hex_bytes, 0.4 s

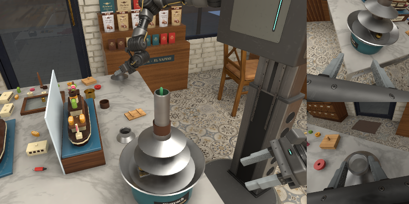R -216 548 1238, -68 58 46, 56 0 83, 49. L 228 446 377, -80 59 15, 18 0 98, 66. Base. Camera 615, -1 53 85, 100 2 0

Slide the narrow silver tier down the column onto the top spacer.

8954E8473A6680265D99A800800800800800800678800800800
